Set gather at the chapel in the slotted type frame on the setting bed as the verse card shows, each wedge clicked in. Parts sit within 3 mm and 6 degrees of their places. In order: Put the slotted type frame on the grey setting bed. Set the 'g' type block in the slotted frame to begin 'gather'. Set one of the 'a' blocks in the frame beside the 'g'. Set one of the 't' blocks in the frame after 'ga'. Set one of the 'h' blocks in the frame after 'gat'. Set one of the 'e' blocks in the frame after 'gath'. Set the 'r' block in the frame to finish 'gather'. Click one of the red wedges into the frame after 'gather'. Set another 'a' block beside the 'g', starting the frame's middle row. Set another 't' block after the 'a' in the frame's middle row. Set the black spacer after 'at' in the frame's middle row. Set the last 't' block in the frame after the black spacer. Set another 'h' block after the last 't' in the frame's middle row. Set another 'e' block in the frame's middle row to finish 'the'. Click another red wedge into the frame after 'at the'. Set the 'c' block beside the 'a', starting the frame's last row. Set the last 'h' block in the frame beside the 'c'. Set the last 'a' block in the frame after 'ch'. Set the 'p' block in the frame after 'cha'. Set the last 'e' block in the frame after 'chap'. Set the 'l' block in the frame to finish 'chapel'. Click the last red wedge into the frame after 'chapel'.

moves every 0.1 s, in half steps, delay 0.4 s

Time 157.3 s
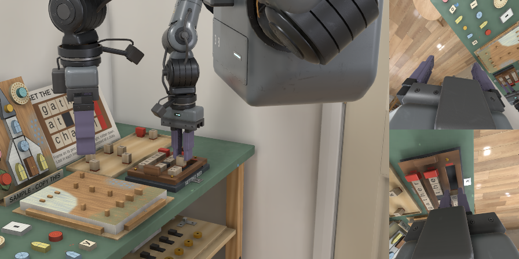C517 R492630608500600500589500454019e510490633 L455579490500600500481500598094e476458436

R500504498
R500508496
R498510496
R498510496
R498508496
R498510496
R500510496
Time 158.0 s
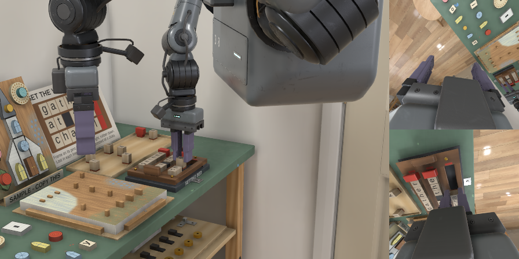C517 R492631607500600500588500453019e509491633 L455579490500600500481500598094e476458436

R500510498
R498508498
R498506498
hold
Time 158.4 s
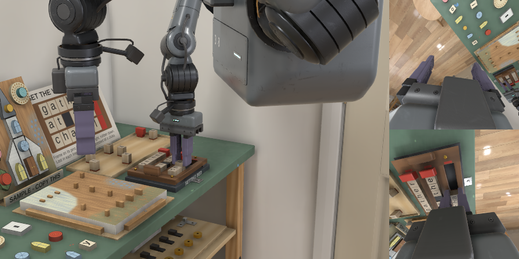C517 R492633606500600500588500453019e508494634 L455579490500600500481500598094e476458436

R500502500500500500511
hold
hold
hold
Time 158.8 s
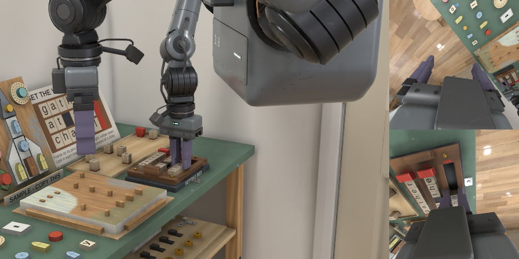C517 R491635606500600500588500453019e507496634 L455579490500600500481500598094e476458436

hold
hold
hold
hold
R500486500
